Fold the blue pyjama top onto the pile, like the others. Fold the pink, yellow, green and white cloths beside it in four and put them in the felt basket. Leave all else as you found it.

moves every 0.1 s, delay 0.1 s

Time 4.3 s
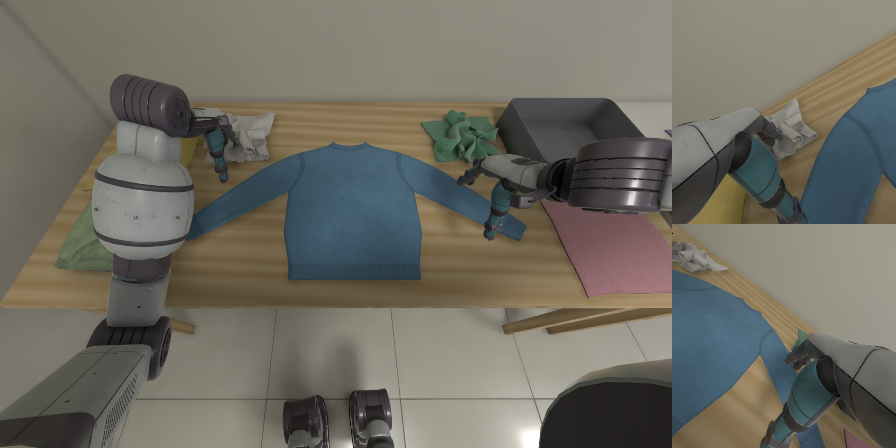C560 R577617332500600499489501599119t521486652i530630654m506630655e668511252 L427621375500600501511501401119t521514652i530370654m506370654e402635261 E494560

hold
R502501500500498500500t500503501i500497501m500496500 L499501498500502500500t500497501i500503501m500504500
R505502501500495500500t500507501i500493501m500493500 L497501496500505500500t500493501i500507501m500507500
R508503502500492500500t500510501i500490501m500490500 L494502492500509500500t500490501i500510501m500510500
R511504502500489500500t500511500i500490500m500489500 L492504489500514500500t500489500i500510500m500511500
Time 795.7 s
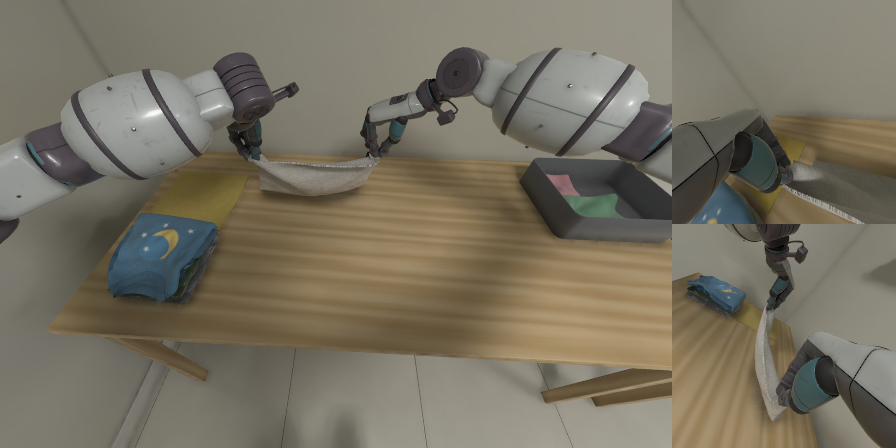C549 R525595399490599513408486536000t516549653i526559653m505568655e635548304 L444595399500599514569511428000t522454653i525434655m506439655e368559306 E500549

R512478490502503500500 L509478491503506500500
R512478491502502500500 L508478490504506500500e495489497
R512476491502502500500 L508477491504505501500
R511475491502502501500 L508476491504505501500
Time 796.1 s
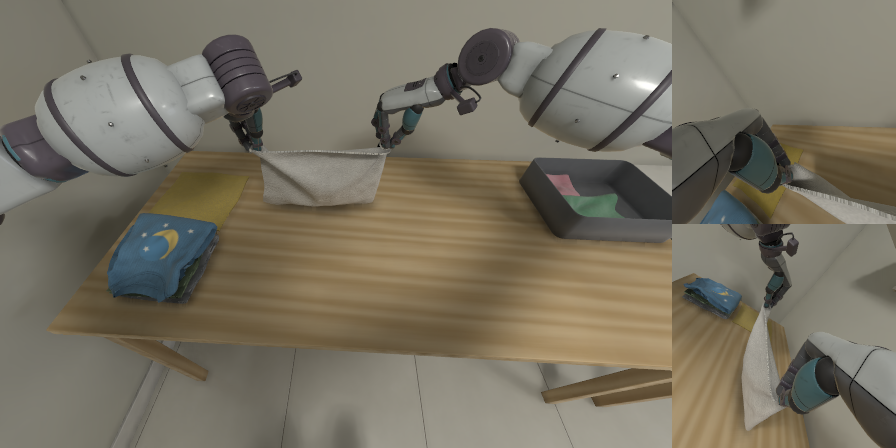C549 R531585395491598518409484539000t516549653i526559653m505568655e641544298 L448585395500598520562515423000t522454653i525434655m506439655e366556304 E500549

R511475492502502501500 L507475492504505501500
R510476493502502500500e509489490 L506476493503504501500
R507479495e506488493 L504480494503503501500
R505485496500501500500 L503485496
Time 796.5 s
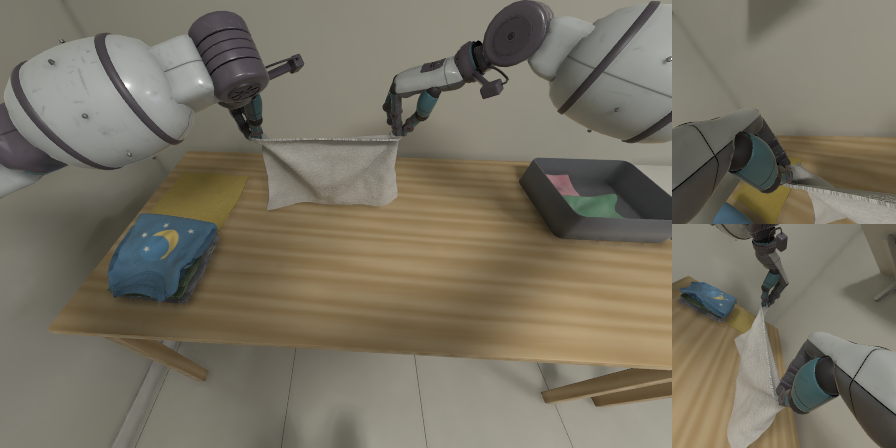C549 R536574392490597521411482542000t516549653i526559653m505568655e645541294 L451574391500597526556521420000t522454653i525434655m506439655e365552304 E500549

R502492498500501500500 L501492499501501500500
hold
hold
hold
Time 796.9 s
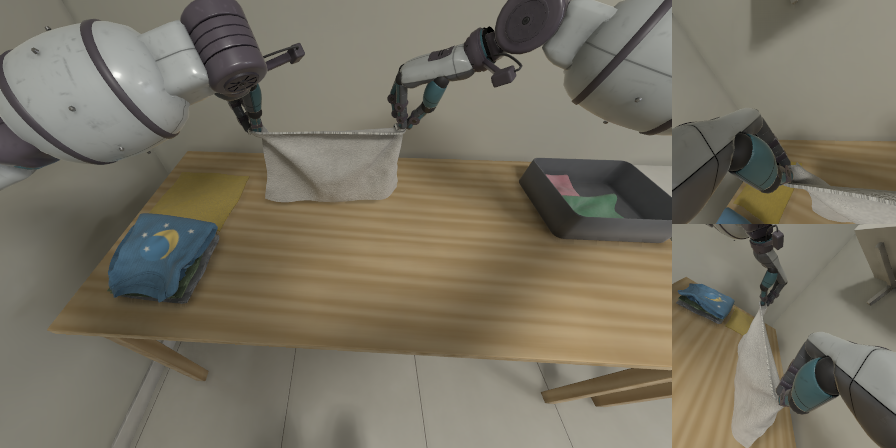C549 R537571391491597522411482542000t516549653i526559653m505568655e646539292 L452571391500596528555523420000t522454653i525434655m506439655e365551304 E500549

hold
hold
hold
hold
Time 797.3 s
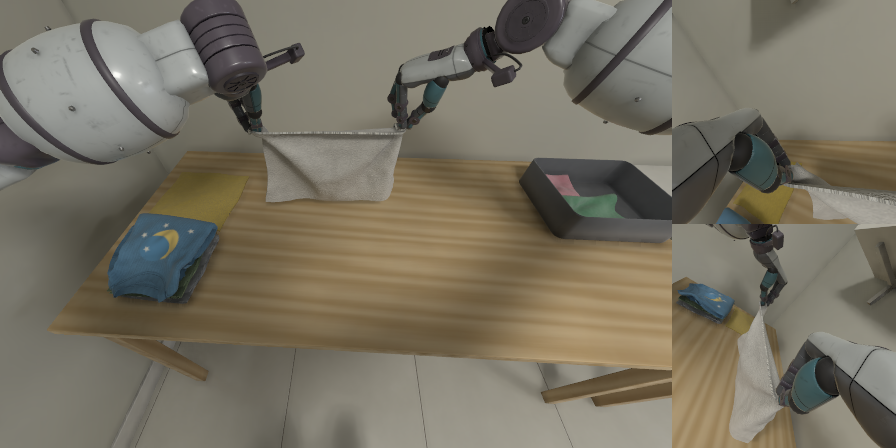C549 R537571391491597522411482542000t516549653i526559653m505568655e646539292 L452571391500596527555523420000t522454653i525434655m506439655e365551304 E500549

hold
hold
hold
hold
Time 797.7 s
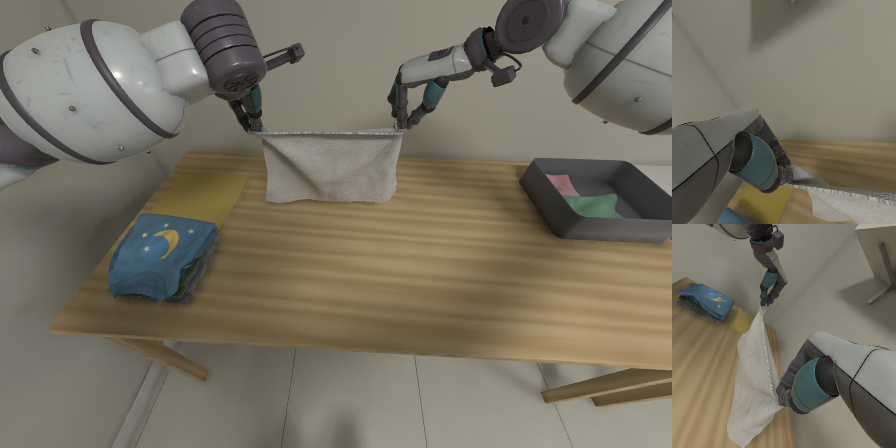C549 R537571391491597522411482542000t516549653i526559653m505568655e646539292 L452571391500596527555523420000t522454653i525434655m506439655e365551304 E500549

hold
hold
hold
hold
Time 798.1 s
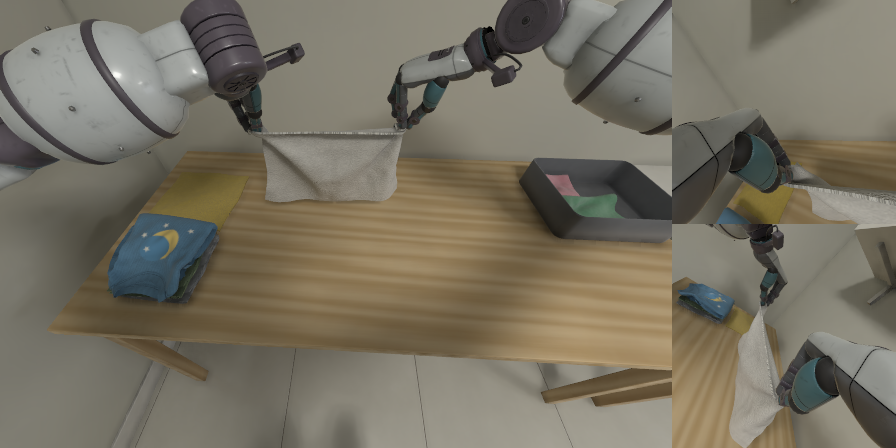C549 R537571391491597522411482542000t516549653i526559653m505568655e646539292 L452571391500596527555523420000t522454653i525434655m506439655e365551304 E500549

hold
hold
hold
hold
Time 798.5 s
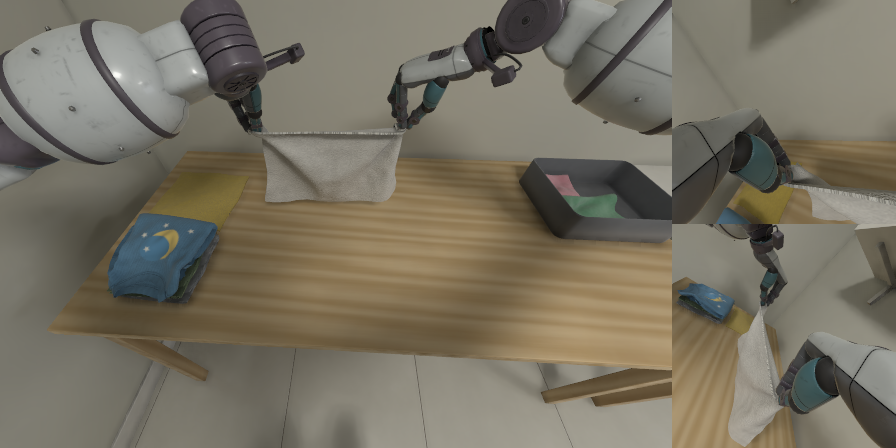C549 R537571391491597522411482542000t516549653i526559653m505568655e646539292 L452571391500596527555523420000t522454653i525434655m506439655e365551304 E500549

hold
hold
hold
hold
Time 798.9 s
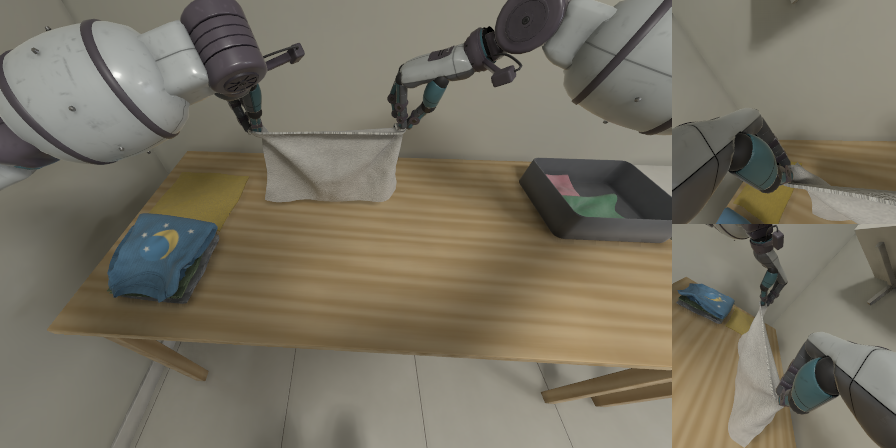C549 R537571391491597522411482542000t516549653i526559653m505568655e646539292 L452571391500596527555523420000t522454653i525434655m506439655e365551304 E500549

hold
R502501505 L502501504
R504503511500499500500 L505502510499499500500
R507505517499499500500 L508505517497498499500
R508507522498499500500 L509507522497497499500e516499514
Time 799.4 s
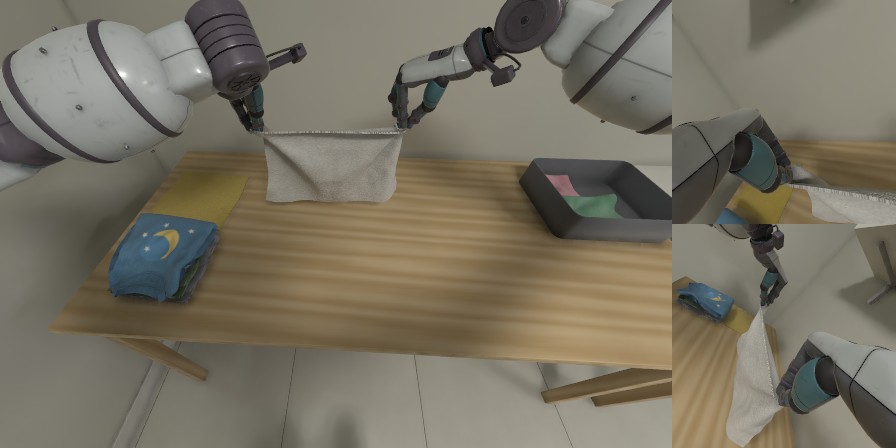C549 R538571393491597522411482542000t516549653i526559653m505568655e646539294 L453571393500596527555522420000t522454653i525434655m506439655e367551306 E500549

R509509523498499500500 L509509523497497500500e517499514
R508510522499499499500 L509509522497497500500e518501514
R507509521499498499500 L508509521498497499500e518502513
R507511521 L508510522498497499500
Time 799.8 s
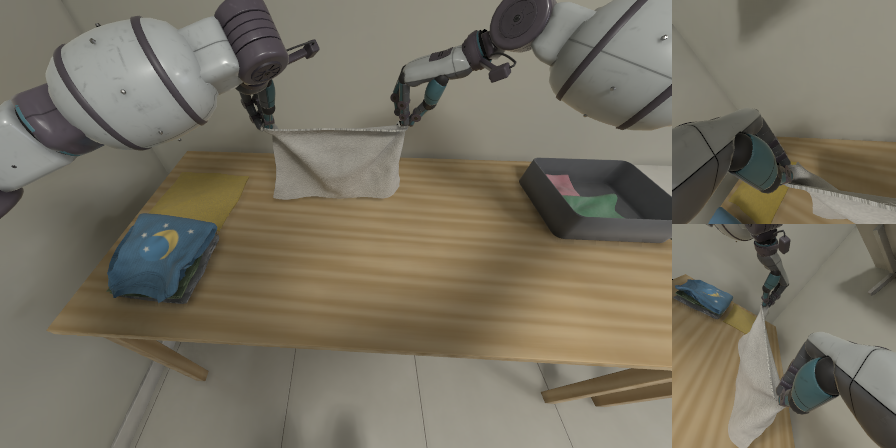C549 R541575402490598519410483541000t516549653i526559653m505568655e642541298 L457575402500598522559518421000t522454653i525434655m506439655e374551312 E500549

R507512524499499500500 L508512524499497499500
R508514525499499500500e487504513 L507514524499497499500
R507516522499498499500 L506516522499497500500
R505516517499499499500 L505516517499497500500
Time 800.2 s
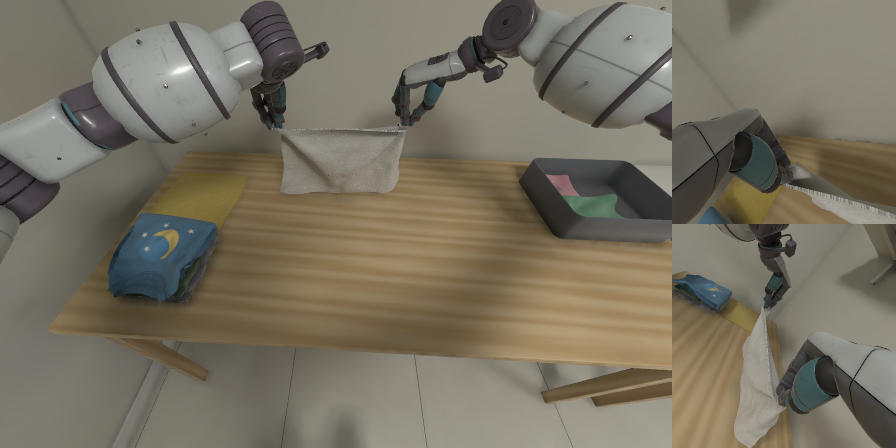C549 R544580412490598516409484539000t516549653i526559653m505568655e636544303 L460580411500598519563514424000t522454653i525434655m506439655e382553317 E500549

R502517507 L503517507500497499500
R500516498500500500500 L500517497500497499500
R498517487 L498517487500497500500e494508495
R498518482 L497518482501497500500e491508493
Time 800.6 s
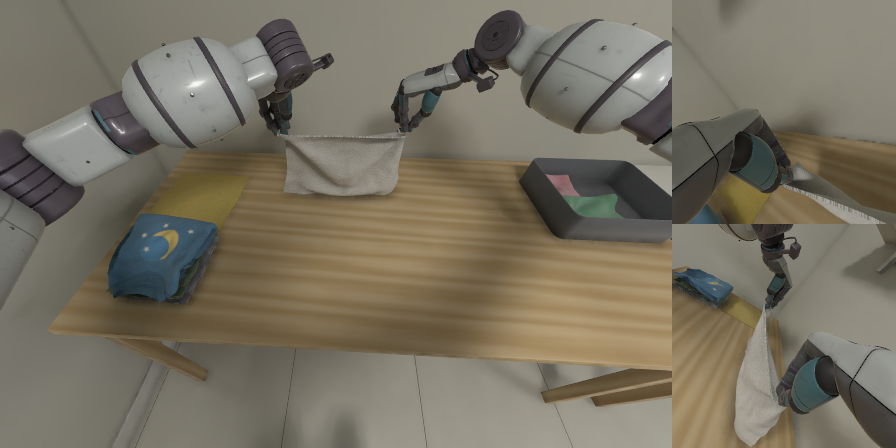C549 R545587415490598515409485538000t516549653i526559653m505568655e634547305 L461587415500599517567512426000t522454653i525434655m506439655e386557319 E500549

R499518480500499499500 L497517480500498500500e491509493
R498518481 L498517481499498500500e493510494
R499517482499499500500 L498517482499498500500e494509494
R499515482 L499517481498498500500e494509494
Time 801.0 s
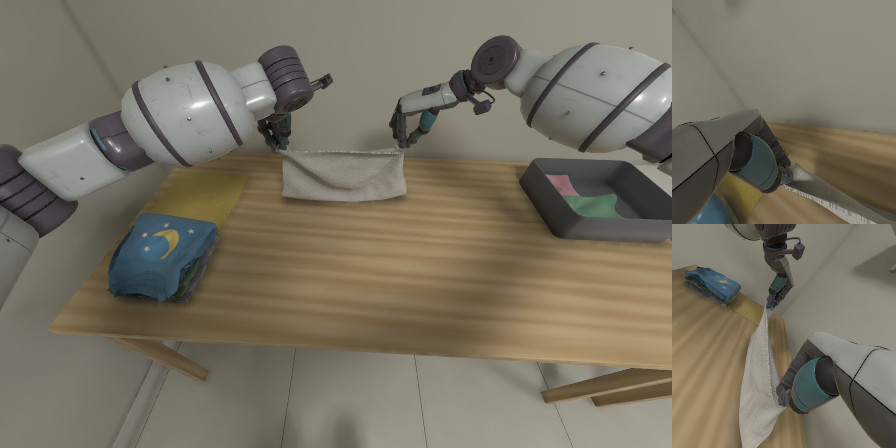C549 R544595408491598515408486537000t516549653i526559653m505568655e638550301 L460595408500598517569513429000t522454653i525434655m506439655e383560316 E500549

R499515480499499500500 L499515480498498499500e494508494
R500517479499499500500 L499516480498498499500
R500515480 L499515480499498500500
R500515480499499500500e509502489 L499515480499498500500
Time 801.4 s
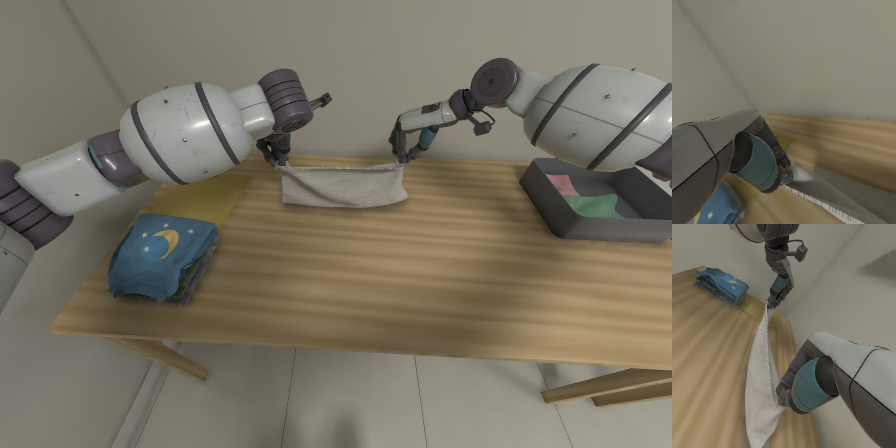C549 R544602399491599514408486536000t516549653i526559653m505568655e642552296 L460602399501599516571511431000t522454653i525434655m506438655e380564313 E500549

R499516480499498500500e508502490 L500516481498498500500
R499516481499498500500e507504490 L499516481498497500500
R500516481e507505490 L499516481499497500500
R500515481499498500500e507504490 L499516481499497500500
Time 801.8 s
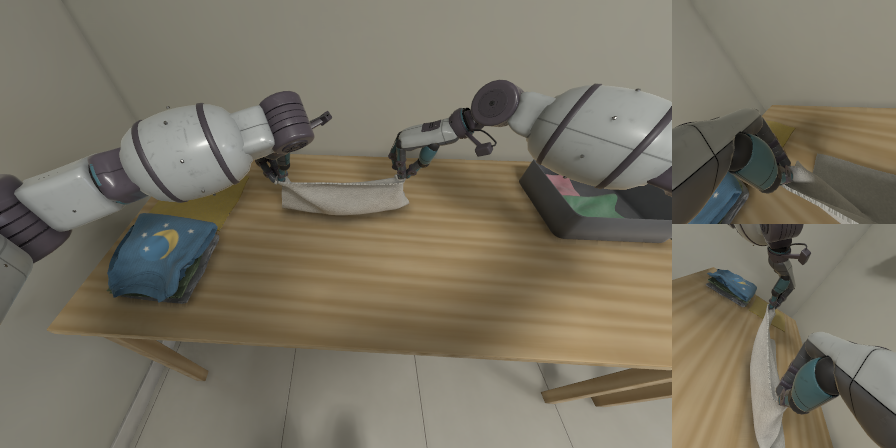C549 R544608391490599513407487534000t516549653i526559653m505568655e646554291 L460608390500599514574509433000t522454653i525434655m506438655e378569311 E500549

R500516480499498500500e507506489 L499516480498497500500
R499516481499498500500e506504490 L500515481
R499517480499498500500e506502491 L500516481499498500500
R500516481499498500500e506504490 L499516481499497500500
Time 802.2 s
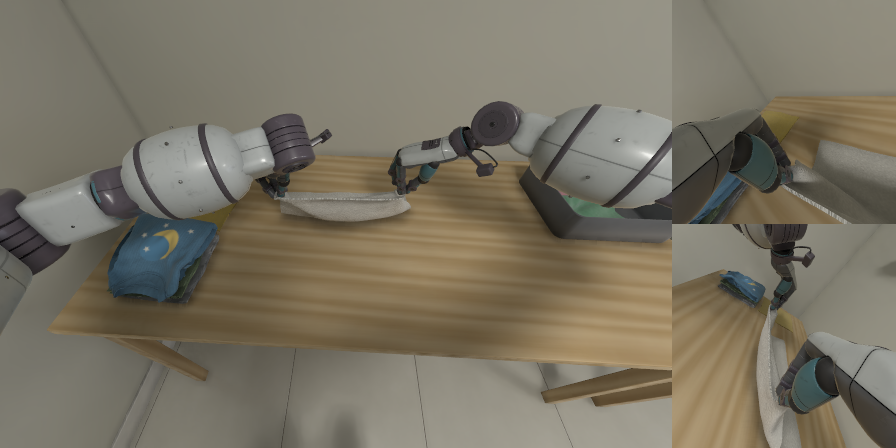C549 R544615382490599512406487532000t516549653i526559653m505568655e649556287 L459615382500599513576508436000t522454653i525434655m506438655e376573308 E500549

R499515481500498500500e506505490 L500516480498497500500
R499516481500498500500 L500515481498497500500e498506496
R499517480499498500500 L500516480499497500500e497501497
R500516481499498500500 L499515481499497499500e496494499
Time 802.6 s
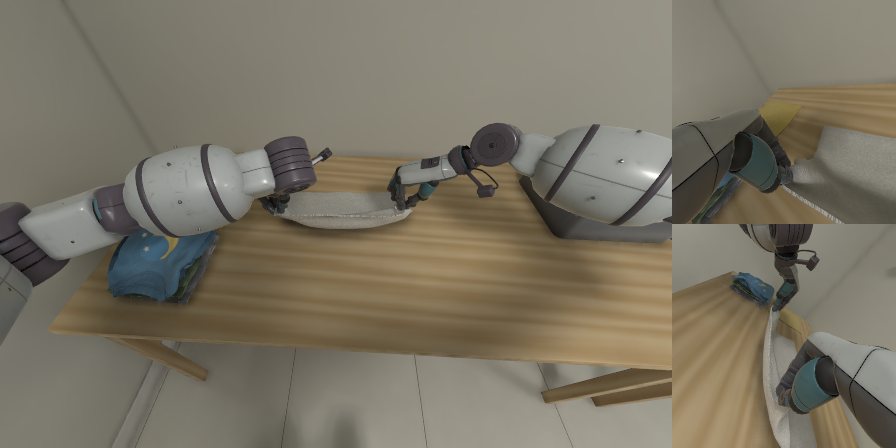C549 R543622374490599511405487529000t516549653i526559653m505568655e651557283 L459622373500599511579507439000t522454653i525434655m506438655e375577306 E500549

R500516480498497500500 L499516481498497499500e496491500
R500516481 L499516481498496500500e497490502
R499515481499498500500 L500515481498496500500e499490503
R500517481498497500500 L500517480498496500500e499492503
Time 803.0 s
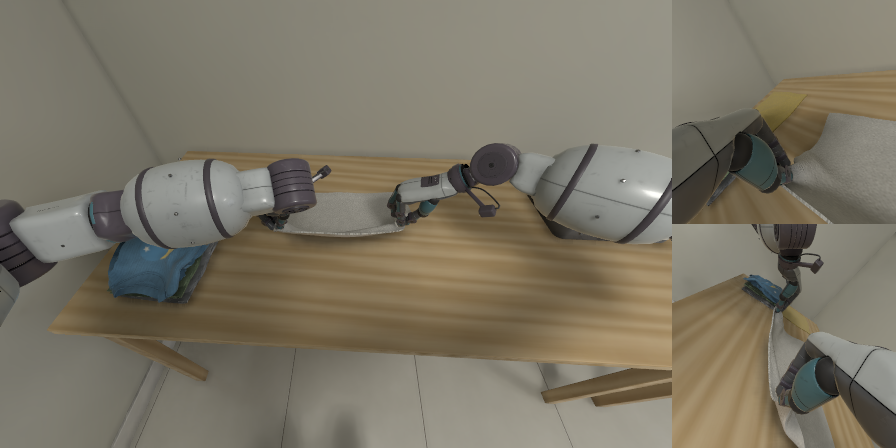C549 R543629365490599509404488526000t516549653i526559653m505568655e654559279 L459629365500599510582506443000t521454653i525434655m506438655e373573305 E500549

R500515481498497500500 L499515482499496500500e499490503
R500516481498498500500 L499516481498497500500e500491503
R500516481499498500500 L500514481498497499500e502490504
R500516481498497500500 L500515480497496499500e502493504
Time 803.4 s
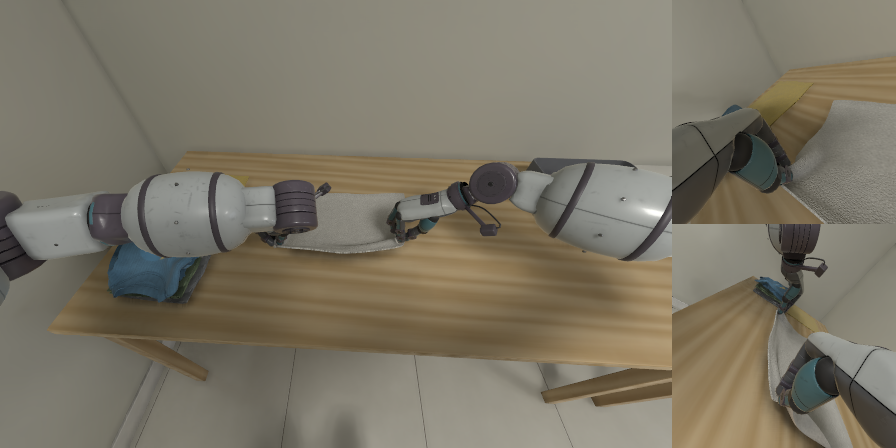C549 R543635357489599506403488523000t516549653i526559653m505568655e655560275 L459636357500600509585505447000t521454653i525434655m506438655e373570306 E500549

R500516480498497500500 L499515481497495500500e502500502
R501515481498498500500 L499515482497495500500e502508499
R501512485498498500500 L500512485498496500500e502509498
R500509489 L500508489498497500500
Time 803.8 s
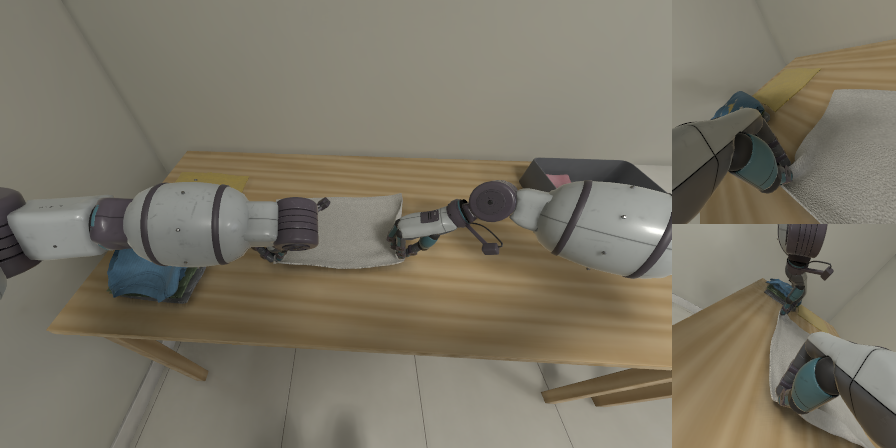C549 R544642349489599504403489520000t516549653i526559653m505568655e656562272 L458642348500600505588502453000t521454653i525434655m506438655e373569307 E500549

R500505494499499500500 L500505494
R500502498
hold
hold
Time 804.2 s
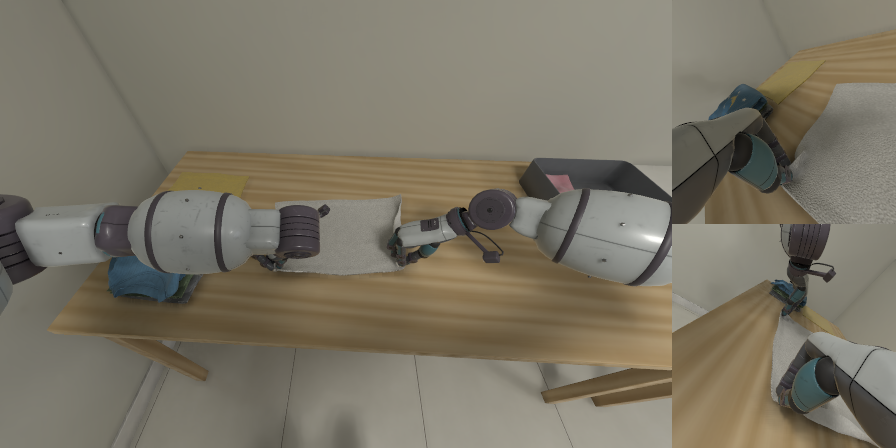C549 R544645345489599502402489519000t516549653i526559653m505568655e657563271 L458645345500600504589501455000t521454653i525434655m506438655e374572306 E500549

hold
hold
hold
hold
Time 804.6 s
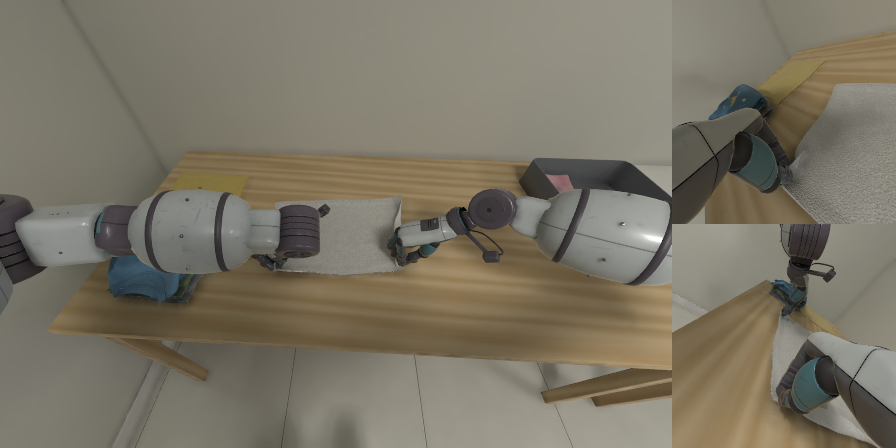C549 R544645346489599502402489518000t516549653i526559653m505568655e657563271 L458645345500600503589501455000t521454653i525434655m506438655e374572306 E500549

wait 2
Rt508528489i502486494m501489495 Lt503472489i504519492m501509495
R501500500t506513495i502498498m501498497 L499500500500501500500t502485494i504508496m500499498
R503500500t505494499i503514502m500510499 L499500500499501500500t500504499i503487501m499484501
R504499500t505486500i502522501m501512499 L499500500499501500500t497513500i499483501m499478501
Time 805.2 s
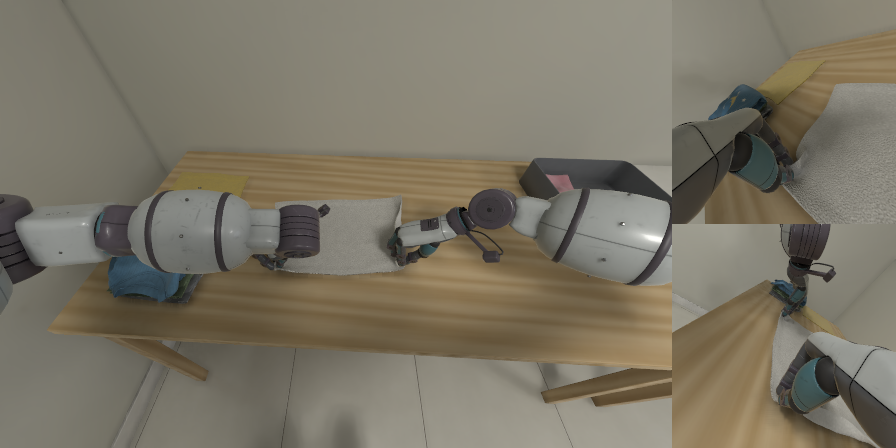C549 R544645346489599502402489518000t516549653i526559653m505568655e657563271 L458645345500600503589501454000t524454654i531434655m507439654e373571306 E500549

R503499501t505480501i501520501m500515500 L500499500499501500500t497516501i499482500m500480501
R503500501t501487501i502515500m500509500 L500499500499502500500t499512501i500491499m500490500
R503500500i501506500 Lt500504500m500497500
R504500500 L499500500499501500500i500501500
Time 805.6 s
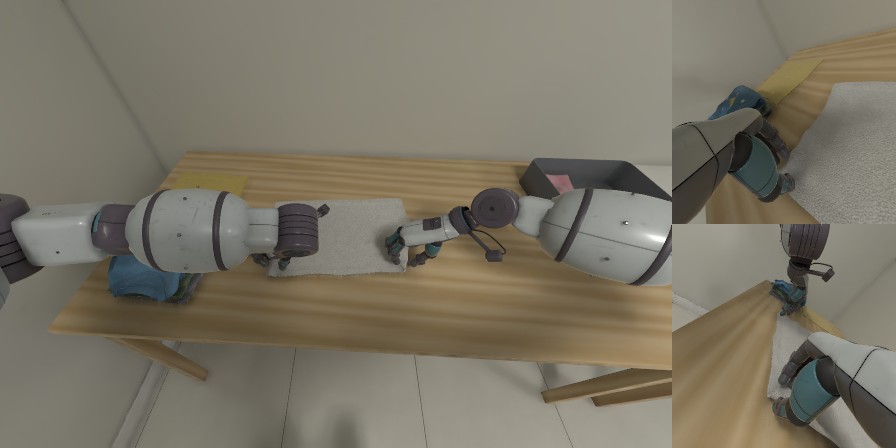C549 R545644346489599502402489518029t522533653i529581654m506583654e657563271 L458644345500600502588501453030t521467654i530416655m506416655e373571306 E500549

R503499500m500499500 L499500500499501500500i500501500
R503499500t500501500 L499500500499502500500
R502500500
R502500501
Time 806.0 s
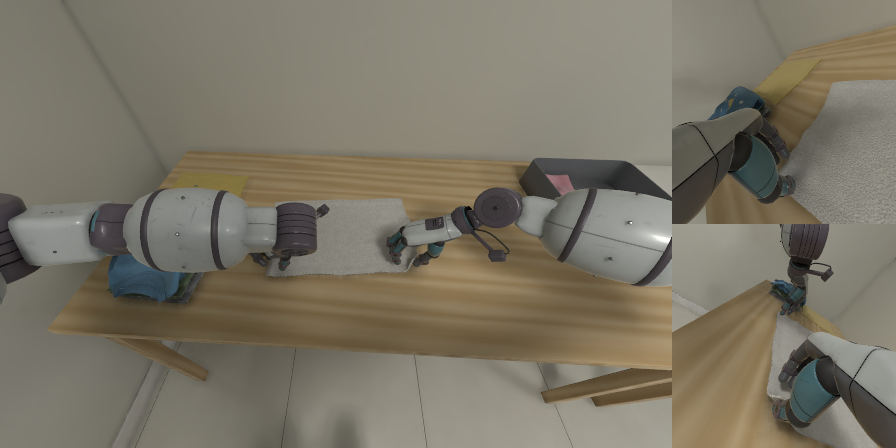C549 R546644346489599502402489518031t521532653i529583654m506583654e658562270 L458644345500600501587500451030t521467653i530417655m506416655e372570306 E500549

hold
hold
hold
R502498500 L499496500500502500500
R505495500 L499492500501504500500
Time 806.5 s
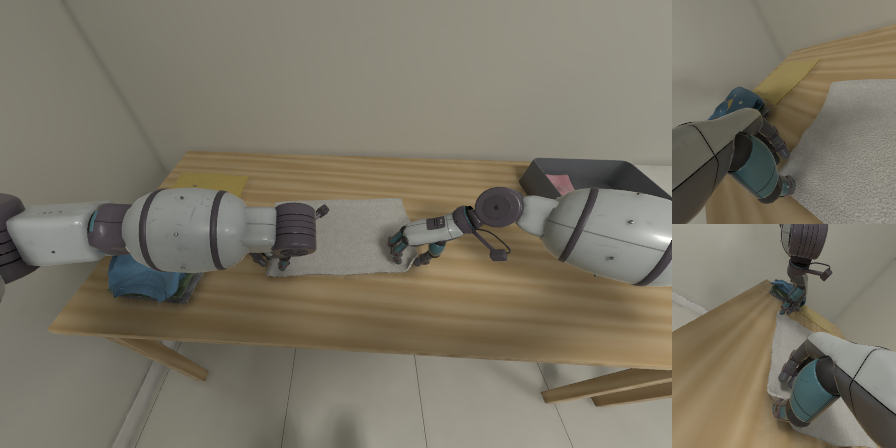C549 R547644346489599502402489518030t521533653i529583654m506583654e658562270 L458644345500600500587500450030t521467653i530417655m506416655e372570306 E500549

R508492500 L498488501502506500500
R509490501 L498485501503507500500
R509489502 L498484502503508500500e491486497
R508489502 L498485502503508501500e492485498
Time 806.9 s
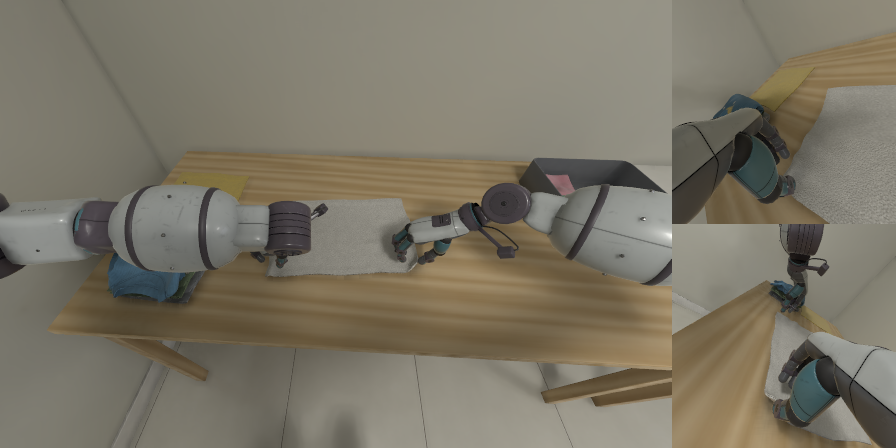C549 R550641346489599502402489518030t521533653i529583654m506583654e659561268 L457640346500600503583501444030t521467653i530417655m506416655e370567304 E500549

R507489502500502499500 L497487502503508501500
R506488502500505499500 L498487503502508500500
R505487503499507500500 L498488503501508500500
R505486504499508500500 L497488505501509501500
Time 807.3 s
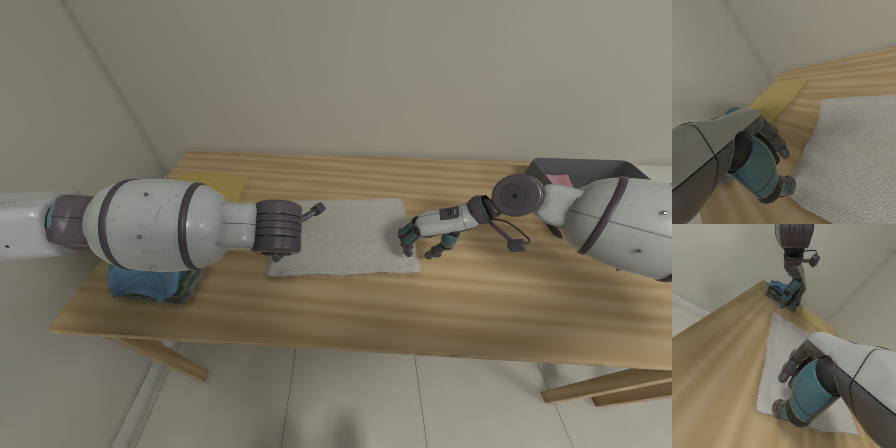C549 R553636347490599503403490522030t521533653i529583654m506583654e660558265 L456634347500600507575505434030t521467653i530417655m506416655e366562303 E500549

R505486506500508499500 L497489505501509501500
R505486507500508499500 L498490505500508500500
R504487507500508500500 L497490506500508500500
R504487508500508500500 L497490507501509500500
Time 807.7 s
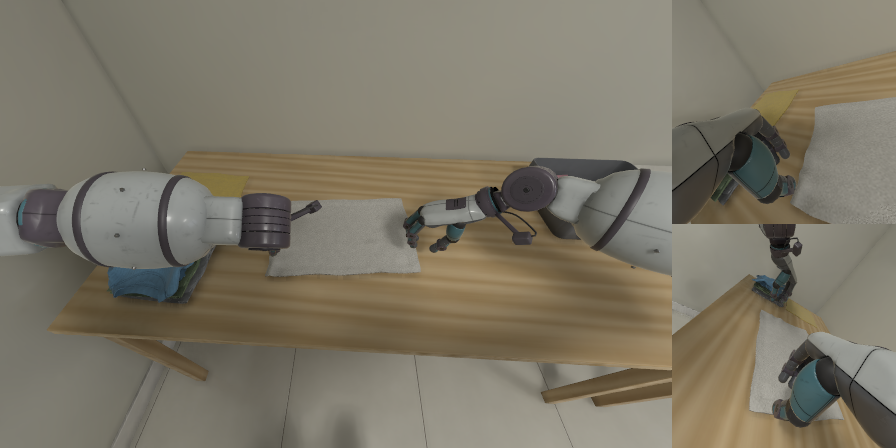C549 R555630350491600503406491533030t521533653i529583654m506583654e662556263 L455629349500600508566506425030t521467653i530417655m506416655e362558300 E500549

R503488509500508500500 L497490507501509501500e492487494
R502488510500508499500 L497490507501508501500
R502489511500509499500e500494502 L497491508501508500500
R502490512500509500500e500492503 L497492509501509500500
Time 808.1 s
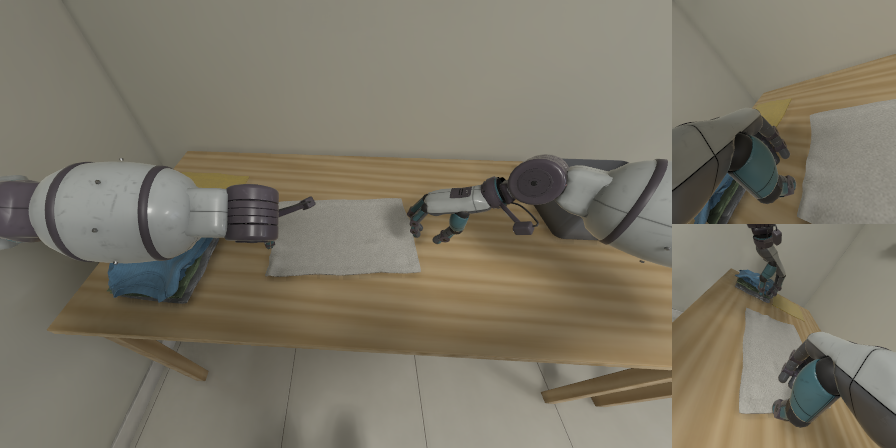C549 R557625354492600504411491544030t521533653i529583654m506583654e662554263 L454625352499600509556508417030t521467653i530417655m506416655e359553298 E500549

R501490512500508500500e499495504 L497492509500509500500
R500491512500508499500 L497493509500509500500
R500492514500508499500 L497493510501508501500
R500493515500508500500 L496495510501508501500
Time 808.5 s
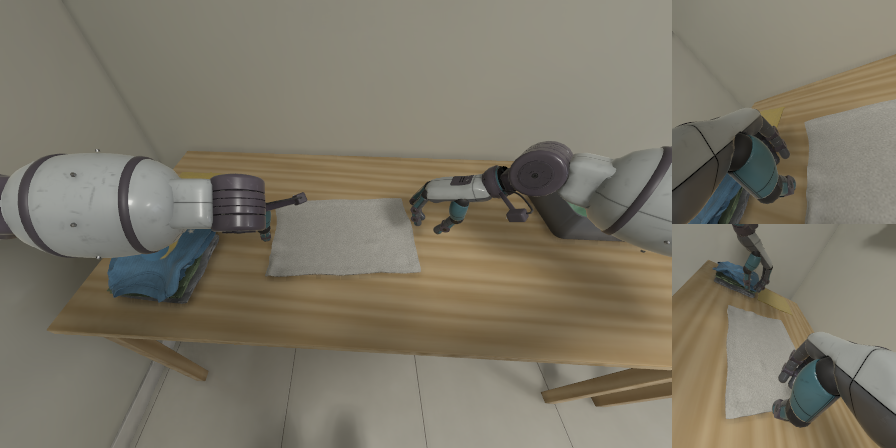C549 R557621359493600504417492556030t521533653i529583654m506583654e662551264 L453621356500600509544508411030t521467653i530417655m506416655e355549294 E500549

R499494513500507500500 L497497509501507500500
R499496509500505499500 L498498507501505499500
hold
L500499501500501500500
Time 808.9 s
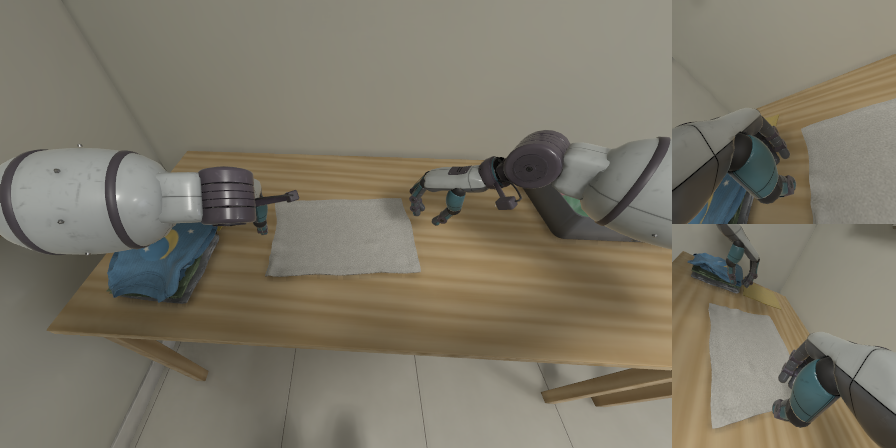C549 R557618364494600504423493564030t521533653i529583654m506583654e661551267 L452620360500599510535510407030t521467653i530417655m506416655e353548291 E500549

R501500500
hold
hold
hold
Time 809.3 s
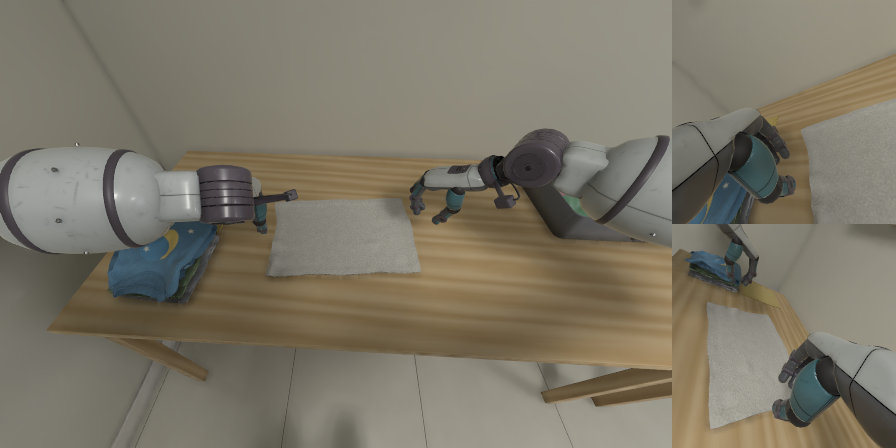C549 R557618364495600504423493564030t521533653i529583654m506583654e661551267 L451619360500599510534510407030t521467653i530417655m506416655e352548291 E500549

R497500505500503500500t500496500i500504500m500504500 L500501506500501500500t500503500i500496500m500497500
R495500511500507500500t500493500i500507500m500507500 L502501514500503500500t500507500i500493500m500494500
R493501519500510500500 L503502522499505500500e505495506
R492503524500513500500 L504503528499506501500e505494508
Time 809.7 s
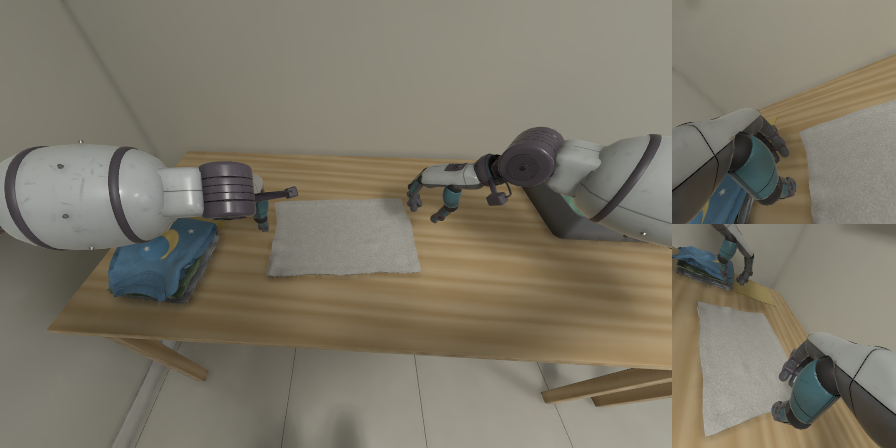C549 R556618368495600504428493569039t521528653i529588654m506588654e660552269 L452620364500599510531509406039t521472653i530412655m506412655e353548292 E500549

R492504525501514500500 L504503530500507501500e506497508
R492505525501514500500 L504505528500507500500e505500506
R493505524501515500500 L503505526500507500500e504500505
R492507524501515500500 L503507525500507500500e505501506
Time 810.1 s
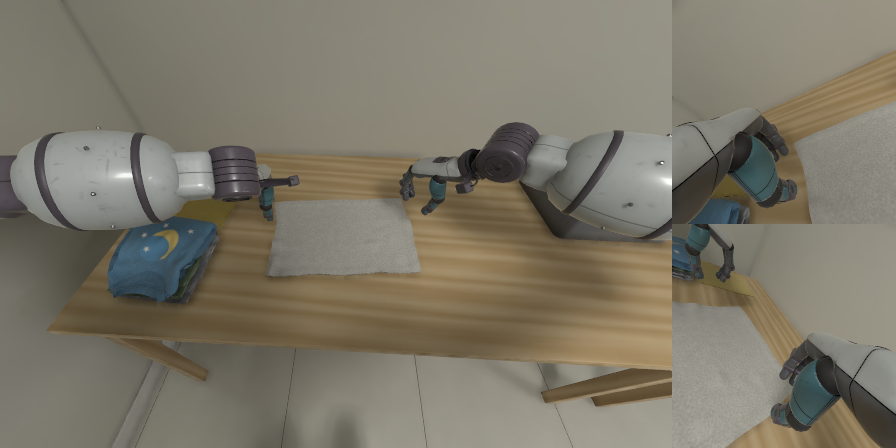C549 R552620378496600505443493582044t521526653i529590654m506590654e655555277 L454622376500600509522509403043t521474653i530410655m506410655e356547295 E500549

R493510524500515500500 L502509525500508500500e506502506
R494510525500514500500 L502509525500508500500
R495511524501514499500 L502509523500507500500
R495512523501515499500e484510519 L501511521499507500500
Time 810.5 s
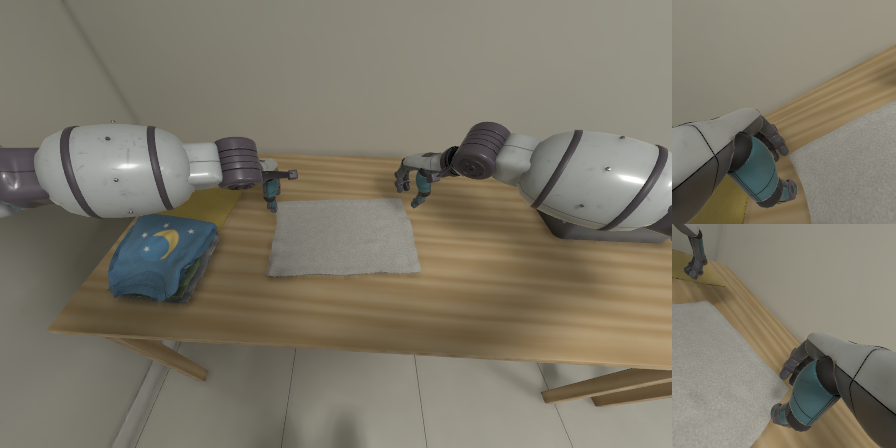C549 R550624389497600506462494592044t521526653i529590654m506590654e649559285 L455625387500600508511508401044t521474653i530410655m506410655e358547298 E500549

R496512524501515499500e483509520 L501511521500507501500
R496513524500514499500 L500511521500507501500
R497517524499511499500 L500514521498506500500
R498519525497509499500 L500517523497504499500e511502510
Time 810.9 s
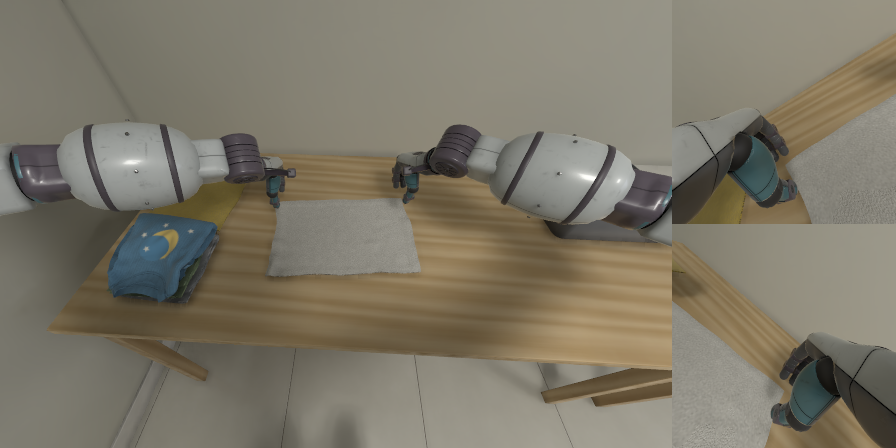C549 R548629399499600506483494598044t521526653i529590654m506590654e642563294 L455630396499600506500506400044t521474653i530410655m506410655e362548301 E500549

R499527525495505499500 L500526524495502499500e516504514
R499533524494501499500 L499531524493500499500
R499532519494500500500 L499530518494500500500
R500523514496500500500 L499523512496500500500
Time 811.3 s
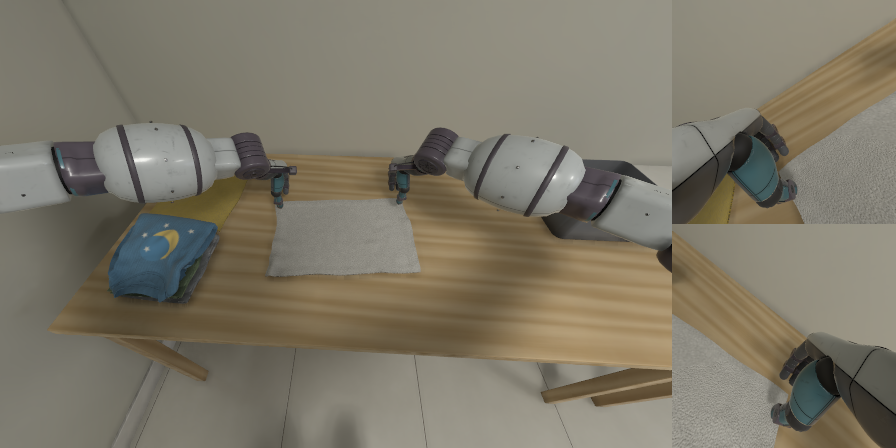C549 R547641409500600497488503599044t521526653i529590654m506590654e633567302 L455641405500600497498497400044t521474653i530410655m506410655e368550307 E500549

R500511507 L499511506
L500502501
hold
L500501499500500500500
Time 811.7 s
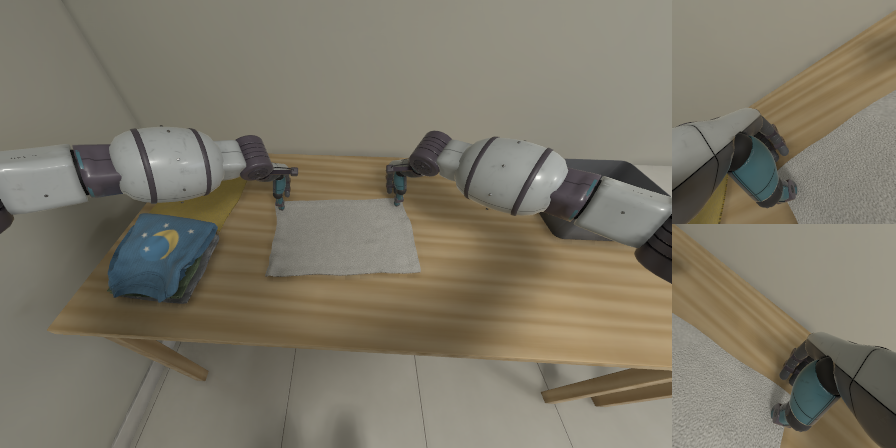C549 R547645412500600495488505599044t521526653i529590654m506590654e629570305 L455645408500600495498495400044t521474653i530410655m506410655e372553310 E500549

hold
hold
hold
L500499499
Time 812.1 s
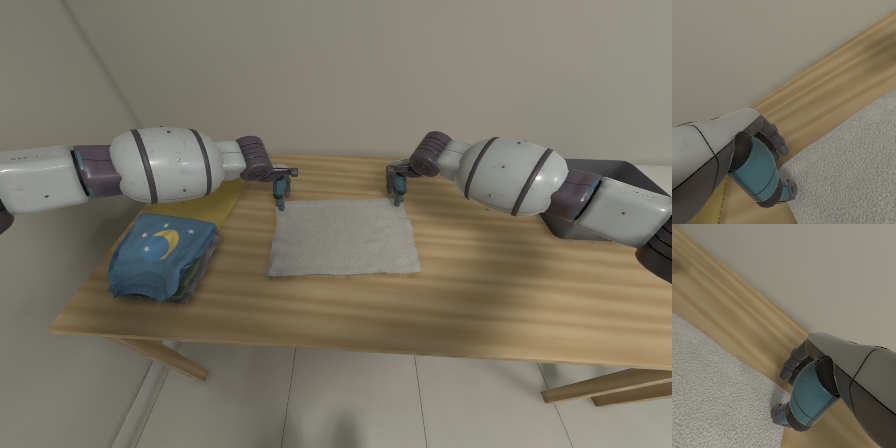C549 R547646411500600495488505599044t521526653i529590654m506590654e629570304 L455646407500600495498495400044t521474653i530410655m506410655e372553309 E500549

R501500500
R501500500
hold
hold
R500502500 L500502501
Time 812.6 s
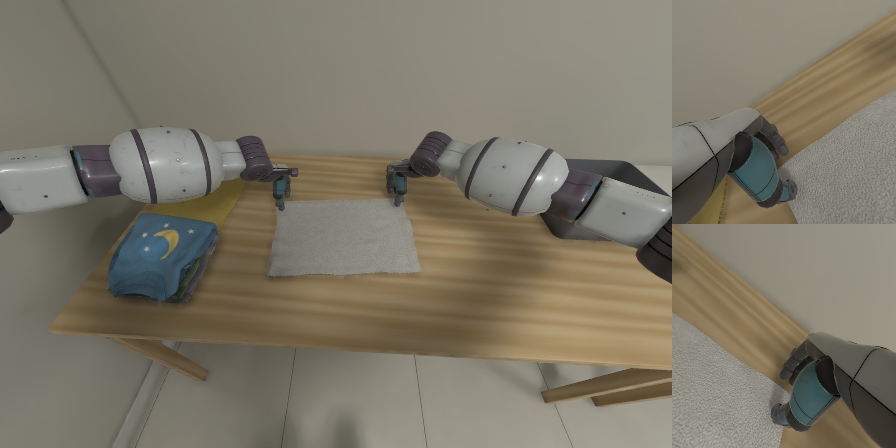C549 R547645411500600495488505599044t521526653i529590654m506590654e629570304 L455646407500600495498495400044t521474653i530410655m506410655e371553310 E500549

R500504500 L501504501
R499507500 L502507502
R499509501 L502508502501500500500
R500508501 L501508502
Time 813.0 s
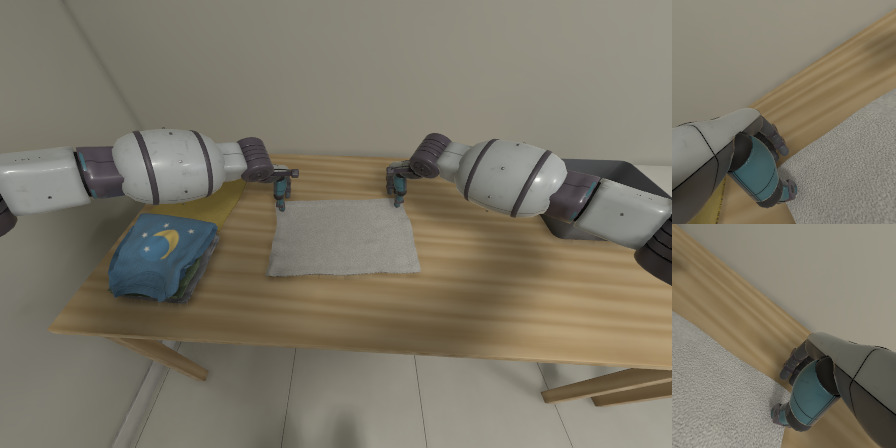C549 R547647412500600495488505599044t521526653i529590654m506590654e628571305 L455647408500600495498495400044t521474653i530410655m506410655e372554310 E500549

R500505500e500499501 L501505502e502500502
L501503501m500499500
hold
R500501501
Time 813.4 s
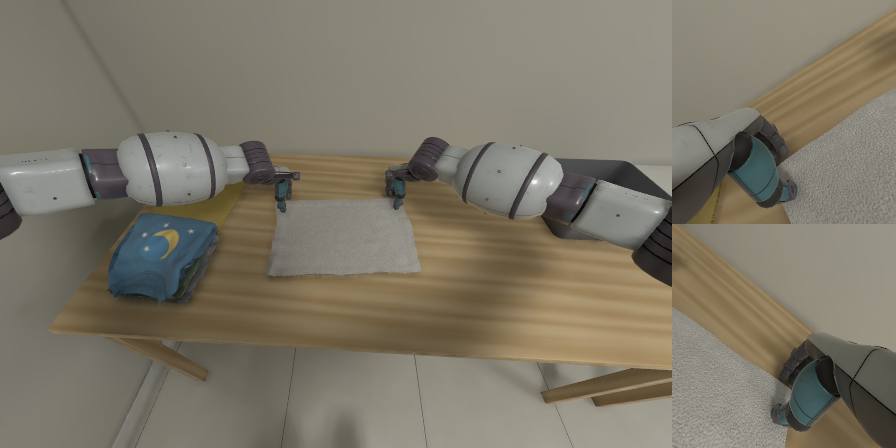C549 R547649412500600495488505599044t521526653i529590654m506590654e628571305 L455649409500600496498496400043t521474653i530411654m506411655e373555311 E500549

Rt500499500 Li500498501
hold
Li500497501m500498500
R500501501 Lm500499500
Li500496500
R500502501 Lt500499500m500501500
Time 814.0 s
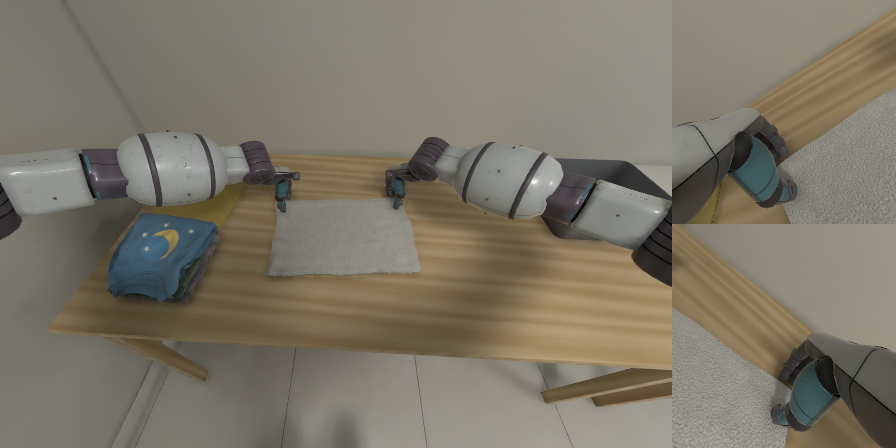C549 R547649412500600495488505599044t521526653i529590654m506590654e628571305 L455649409501600496498496400044t521475653i530412655m506409655e373555311 E500549

hold
Li501496501
hold
R500501500t500504500i500498500m500497500 L500503500t500496500i500502500m500504500
R500501499t500505500i500496500m500496500 L500503499t500495500i500505500m500505500
R500501499t500505500 L500503498t500495500m500505500
R500501498t500505500i500496500m500496500 L500503497t500495500i500505500m500505500
